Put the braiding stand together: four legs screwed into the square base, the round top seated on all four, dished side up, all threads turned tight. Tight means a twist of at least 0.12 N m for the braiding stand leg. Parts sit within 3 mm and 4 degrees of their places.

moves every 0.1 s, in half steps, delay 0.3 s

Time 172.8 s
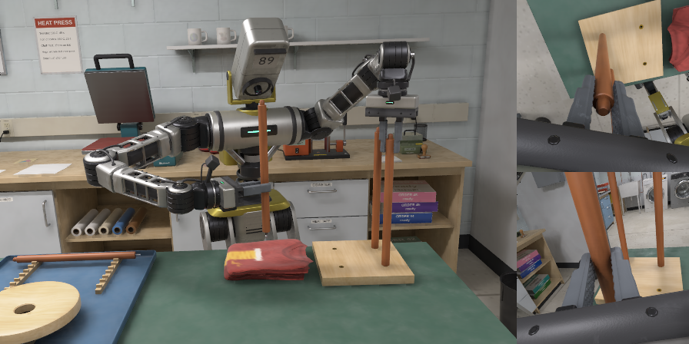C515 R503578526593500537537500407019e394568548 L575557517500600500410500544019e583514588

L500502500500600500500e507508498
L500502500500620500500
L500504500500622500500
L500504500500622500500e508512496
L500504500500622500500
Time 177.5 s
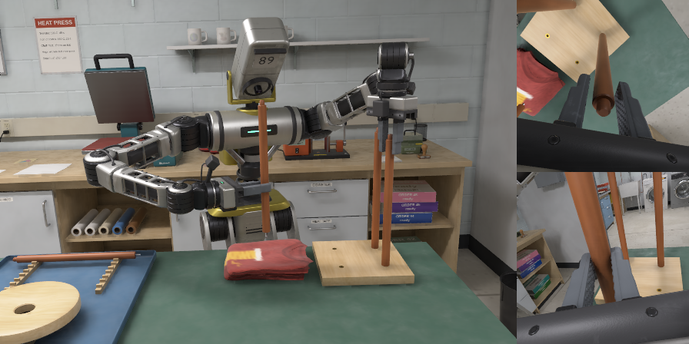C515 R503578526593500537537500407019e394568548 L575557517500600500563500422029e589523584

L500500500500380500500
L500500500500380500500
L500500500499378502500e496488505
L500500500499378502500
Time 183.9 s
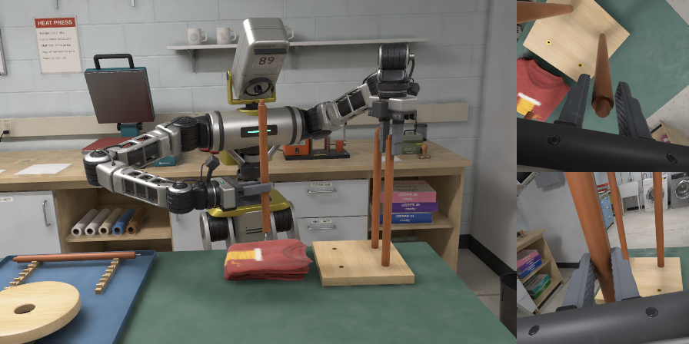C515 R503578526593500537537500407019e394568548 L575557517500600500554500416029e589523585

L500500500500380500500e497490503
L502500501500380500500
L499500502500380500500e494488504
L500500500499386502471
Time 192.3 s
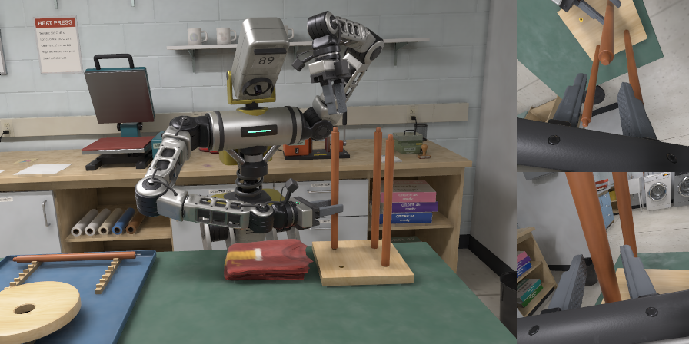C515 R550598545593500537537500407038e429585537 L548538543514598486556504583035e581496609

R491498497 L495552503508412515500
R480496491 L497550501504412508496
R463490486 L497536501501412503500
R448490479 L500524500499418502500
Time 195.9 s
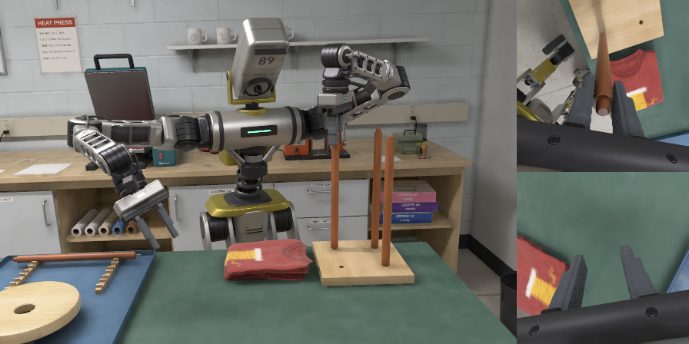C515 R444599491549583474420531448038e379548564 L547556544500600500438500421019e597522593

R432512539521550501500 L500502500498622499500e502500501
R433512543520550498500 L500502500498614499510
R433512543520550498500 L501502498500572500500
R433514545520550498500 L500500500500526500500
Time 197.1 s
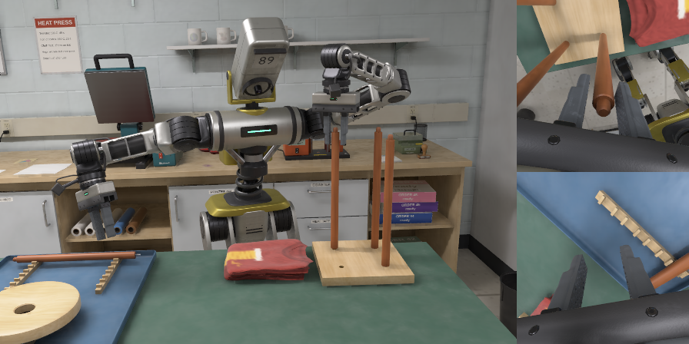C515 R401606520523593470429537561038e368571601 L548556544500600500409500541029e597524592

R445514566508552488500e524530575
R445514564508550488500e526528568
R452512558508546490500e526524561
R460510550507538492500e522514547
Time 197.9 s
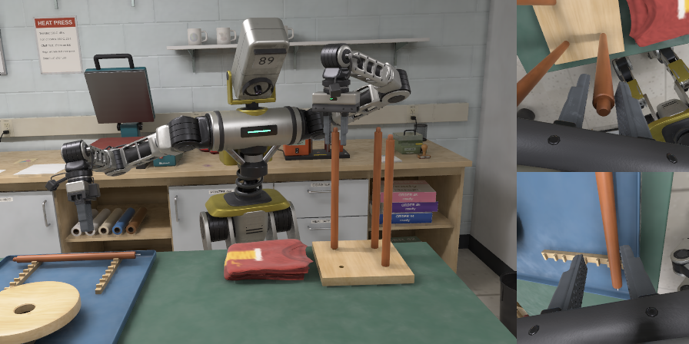C515 R380612546515593467493535593038e376583631 L548556544500600500409500541029e597524592

R500500500
hold
R501502498500500500493 L500500500500492500500
R499510496501502504500 L500500500500450500500e499486510
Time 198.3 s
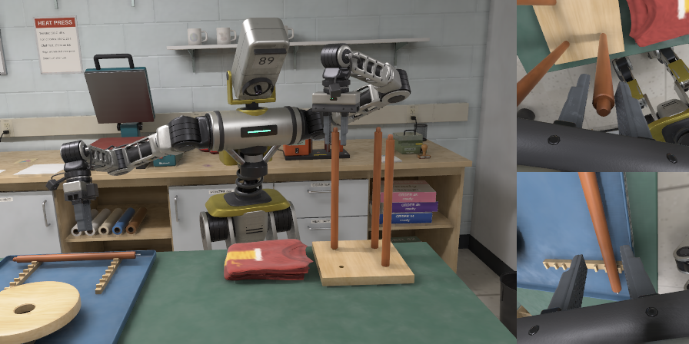C515 R378612548514593466499534594038e378584634 L548556544500600500409500541029e597524592

R498520493500502506500 L500500500500406500500
R497534489501504511500 L500498500500384500500e497476516
R497548482499506515500 L500498500500380500500
R496554480499504515500e494486498 L500500500500378500500e493474515
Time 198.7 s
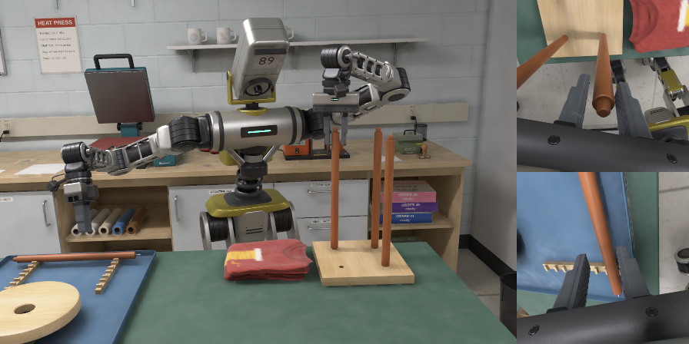C515 R377614547512593466499534594031e378584634 L548556544500600500400500507029e597522593

R498554480499504510500e489480494 L500500500500378500500
R499544485500502506500e487476494 L500498500500380500500
R499534489e488476492 L500500500500380500500
R499522491e492484493 L500500500500380500500
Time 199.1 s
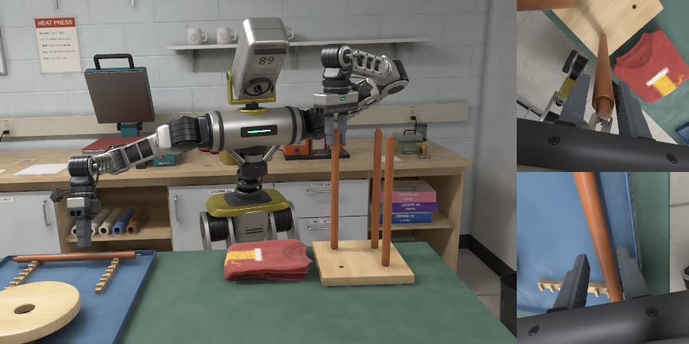C515 R377624544503594466498534594031e377583634 L548556544500600500425500434029e596518595

R500514494 L500500500500380500500
R501506498 L498500499500378500500e487474515
R500502500500500500469 L500500500500378500500
L499498502500380500500e484472518
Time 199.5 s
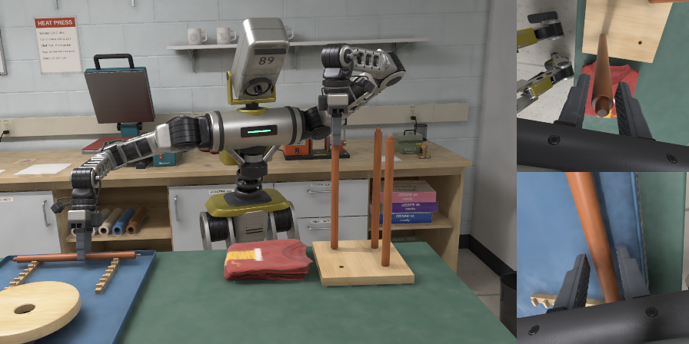C515 R377630541501594466498534594031e375578632 L548556544500600500504500400029e594513599

L500500500500380500500
R500500500 L500500500500380500500e477470518
L500500500500378500500e483478513
R500492500 L500500500500378500500
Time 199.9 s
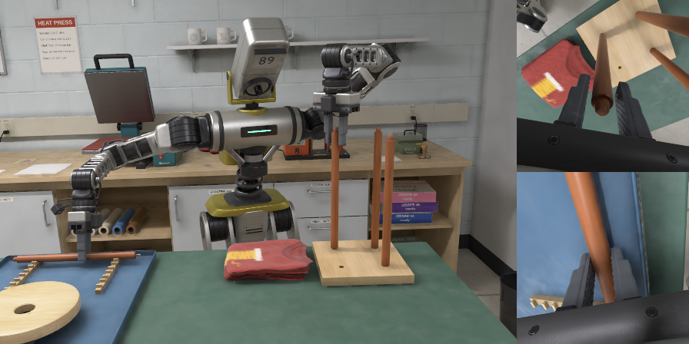C515 R377631541501594466498534594019e375578632 L548556544500600500587500450029e590506603

R500482500 L500500500500380500500e497498503
R500468500 L500498500500380500500e504504499
R500456500 L500500500500380500500e508506496
R501448498 L503500499500378500500e502500501
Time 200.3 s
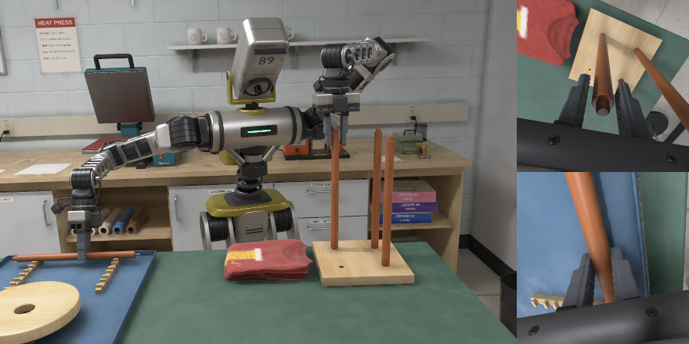C515 R377629541501594466498534594019e375578632 L548556544500600500593500537029e587502605

R500450500 L500500500500378500500e499500502
R500462500 L500500500498380499500e502502501
R500476500 L500500500498380499500
L500500500500378500500
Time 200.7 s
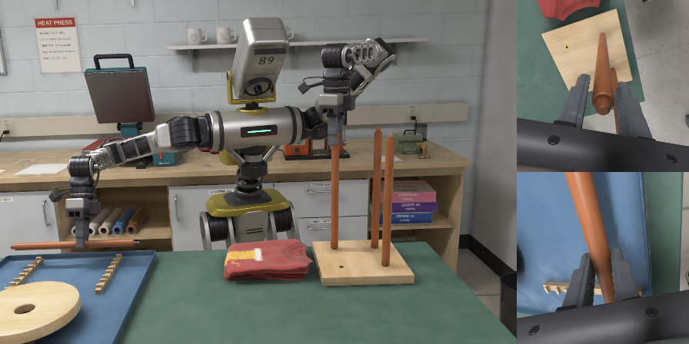C515 R377619541501594466498534594019e374576631 L548556544500600500529500596029e587503604

R500498500 L500500500500386500471
L500500500500430500500
L500500500500474500500
hold
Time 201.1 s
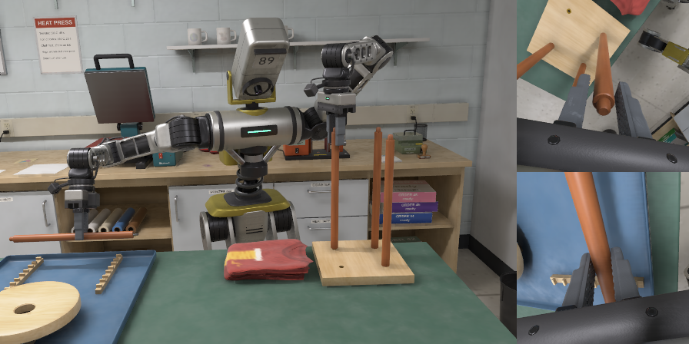C515 R377616541501594466498534594019e374576631 L548556544501600500445500583019e585500606

hold
hold
R504496493499494502500 L500502500500550500500e512510496
R511494485497486503500 L500502500500600500500
R522490471496476505500 L501502498500620500500e526530483
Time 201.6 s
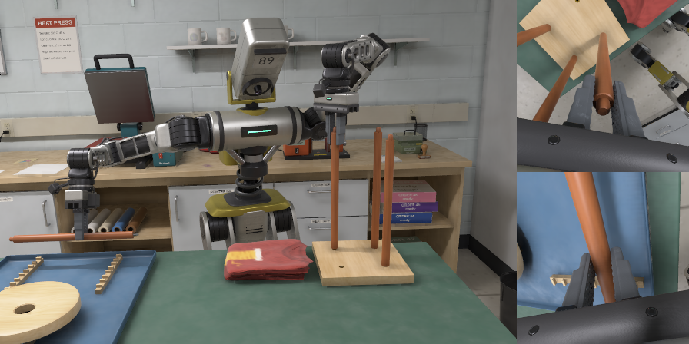C515 R377616541501594466498534594019e374576631 L548556544501600500436500576019e584499606

R532484460496466507500 L500502500500622500500
R540480450497456509500 L500502500500622500500e524528485
R544478443494450511500 L500504500500620500500
R545480441494448513500e485484436 L500504500502620501500e518528485
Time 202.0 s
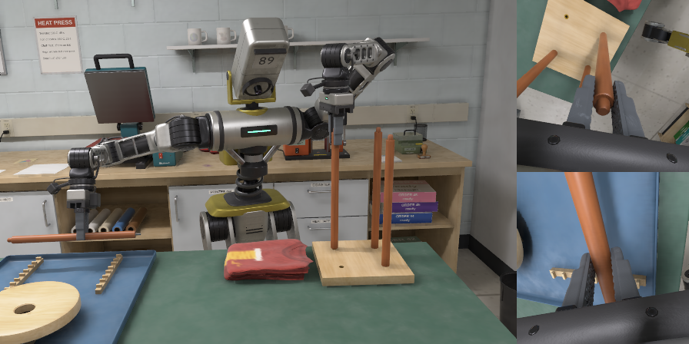C515 R379615538502594465488535593019e372575628 L548556544501600500488500599019e588503604

R547480442494448513500e488486433 L500504500502622501500
R547476442492448510500e492484434 L500504500502622501500
R548476442492446510500 L500504500502620501500
R550478445491446510500 L500504500502620501500
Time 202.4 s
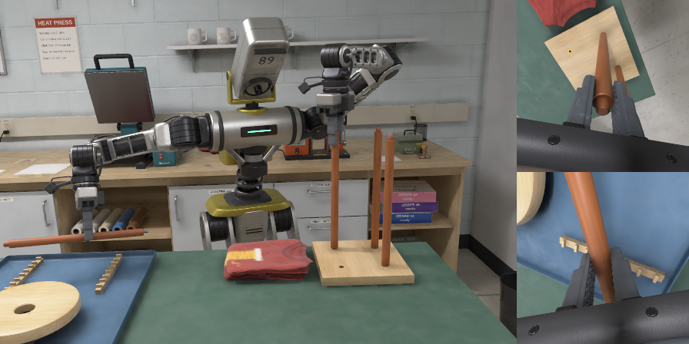C515 R389610525508593464449535579019e368570612 L548556544501600500578500563019e593510600

R553480448487448508500 L502504501502622501500e509526486
R554478450485450508500 L502504501501622498500
R554476450484448505500 L500504500501620498500
R556478451484448505500 L502504501501620498500e505524485
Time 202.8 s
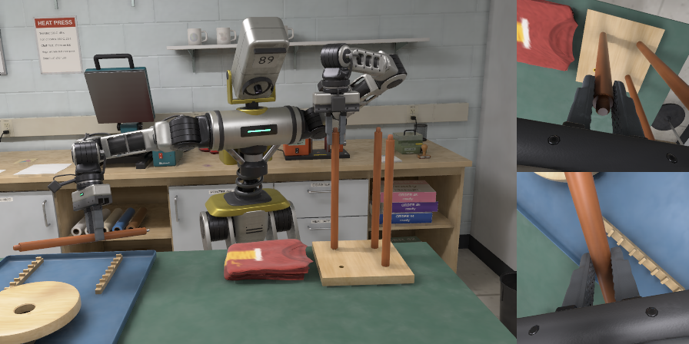C515 R400605512516591463421534550019e367565599 L548556544500600500598500479019e595516597

R555478455484448505500 L502504501501622498500
R557476455482450505500 L502504501501622498500e504518489
R560476459480450502500 L502504501501620498500e501502498
R562476464479450499500 L502504501501620498500e500500500
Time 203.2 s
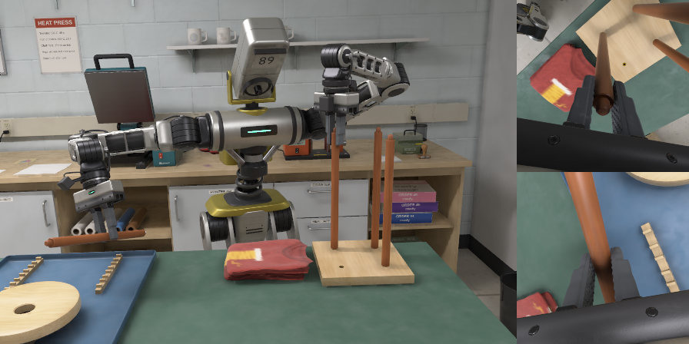C515 R412601502527588461407534512019e368560588 L547556544500600500544500410019e597522593

R564474466478450497500 L503504499501622498500e499498502
R568472467478450495500 L503504499501622498500
R568472472479450493500 L500504500498620499500e500500500
R569472474478450491500 L501504498498620499500e499498502
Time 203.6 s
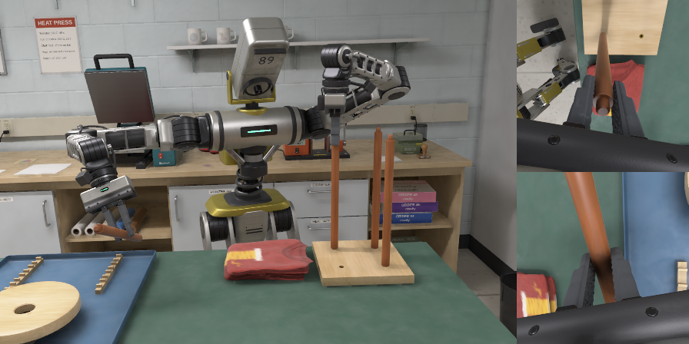C515 R423596494539583461408532477019e370557580 L547556544500600500468500405019e597522593

R570472479477452488500 L501504498498622499500e501496504
R574472486477454486500 L501504498500622500500e502502501
R576470491477454482500 L501504498500612500510
R581472497478454478500 L500502500500572500500
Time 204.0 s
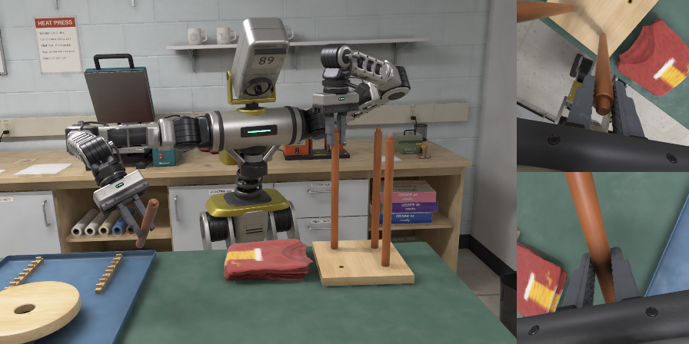C515 R438591488557575466425529440019e375553571 L547556544500600500406500466019e597522593

R582472502478456476500
R584470513477458474500
R586470520478460470500
R589474529482462467500e531512464
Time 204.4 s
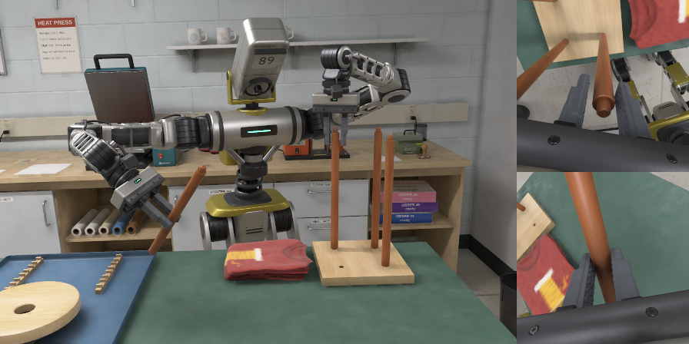C515 R454585485575562478454525415019e380551562 L548557544500600500408500539029e597524592

R592476539483464463500e530514468
R593476550483466461500e529526470
R593480556485470457500e530536474
R586484558488476460500e526542479
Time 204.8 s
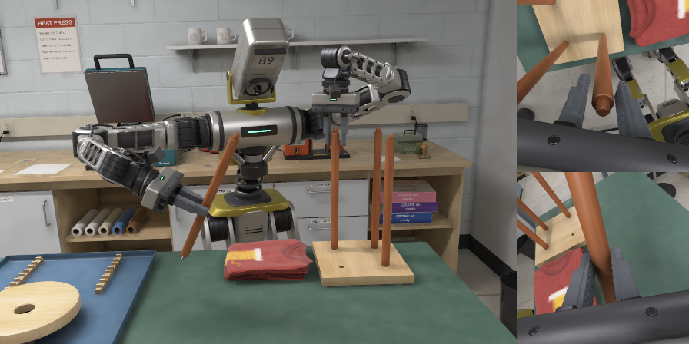C515 R475578490592538497491516402019e388554552 L548557544500600500409500541029e597524592

R574486556490480465500e525536481
R553492543494486473500
R534496526497492482500
R515496511499496491500
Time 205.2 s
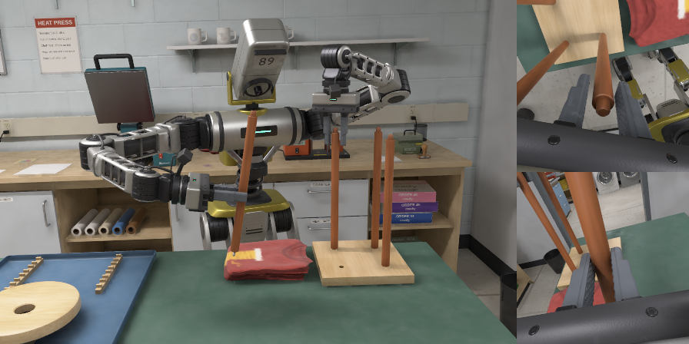C515 R495574502598511515514504401019e394562547 L547557544500600500409500541029e597524592

hold
hold
hold
L500500500500452500500e499486508
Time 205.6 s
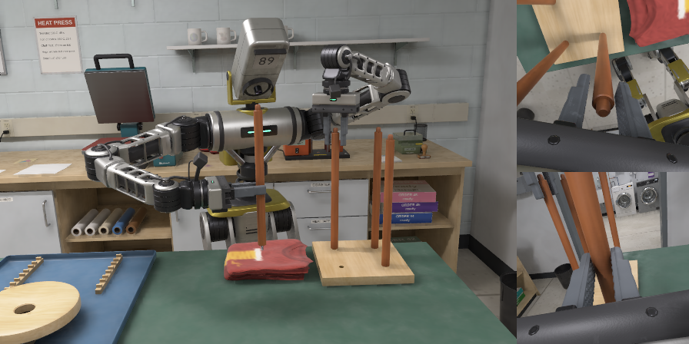C515 R501573507598500520520500402019e396565546 L548557544500600500409500541029e597524592

L500500500500402500500
L500498500498380499500e497476516
L500500500498378499500
L500498500500378500500e493476515
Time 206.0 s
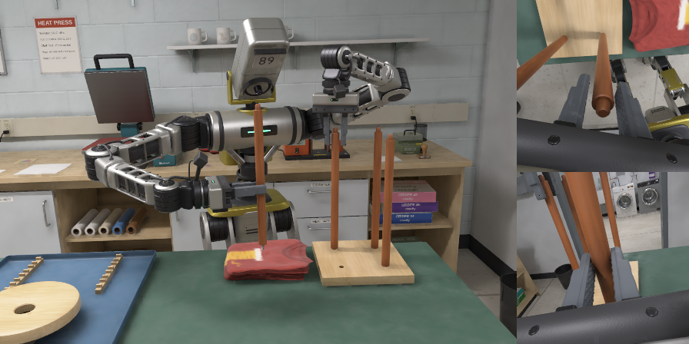C515 R501573507598500520520500402019e396564546 L548557544500600500400500507029e597522593

L500500500500380500500
L500500500500380500500e492474516
L500500500500380500500
L500498500500380500500e489474515
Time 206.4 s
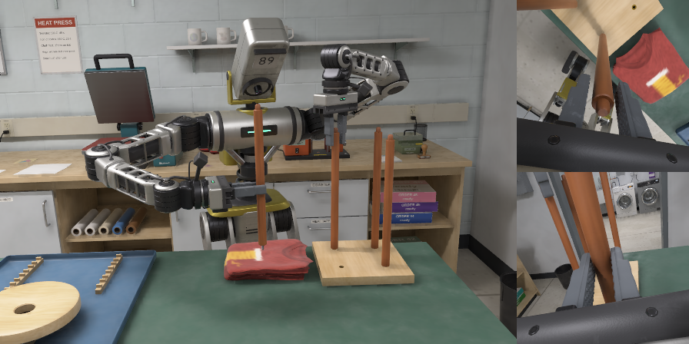C515 R501573507598500520520500402019e396565546 L548557544500600500433500426029e595517596

L500500500500378500500
L500500500500378500500e488472517
L500500500499380502500
L500500500500380500500e483472520
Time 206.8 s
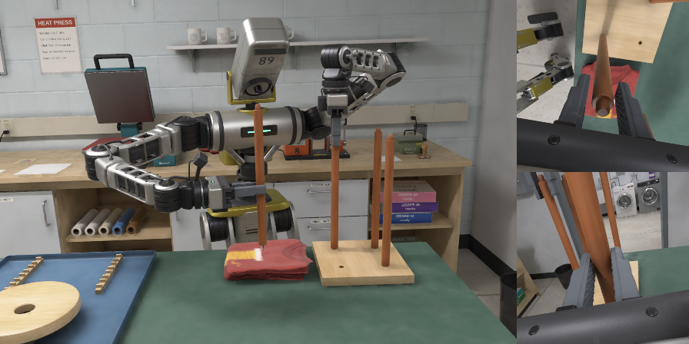C515 R501573507598500520520500402019e396565546 L548557544501600500504500400029e594513598

L500500500500380500500
L500498500500378500500e477470518
L500498500500378500500e485478514
L500500500500380500500
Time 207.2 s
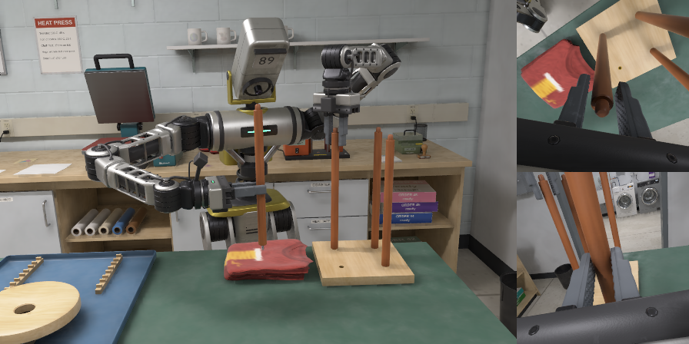C515 R501573507598500520520500402019e396565546 L548557544500600500587500450029e590506603

L500502500500380500500e499498502
L500500500500380500500e504504499
L500500500500380500500e502502501
L500500500500378500500e502500501
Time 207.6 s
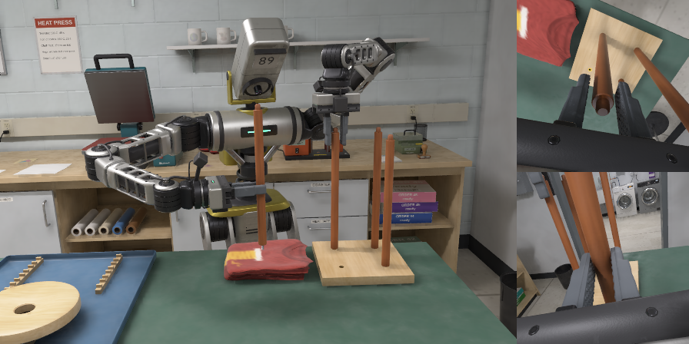C515 R501573507598500520520500402019e396564546 L548557544500600500596500526029e587503605

L500500500500378500500e502502501
L502500501500380500500e504504499
L500500500498380499500
L500500500498378499500
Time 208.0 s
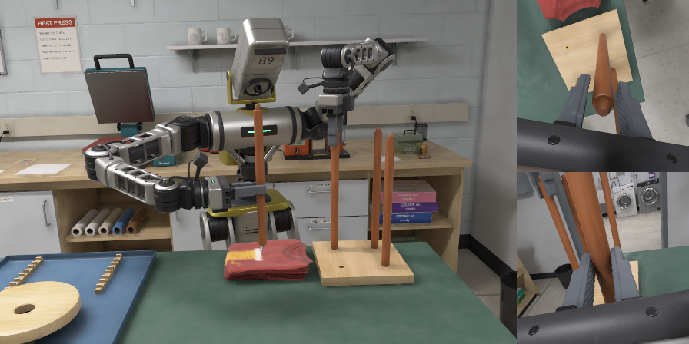C515 R501573507598500520520500402019e396564546 L547557544500600500539500592029e587503604

R499500502 L500500500500386500471
L500500500500428500500
hold
hold
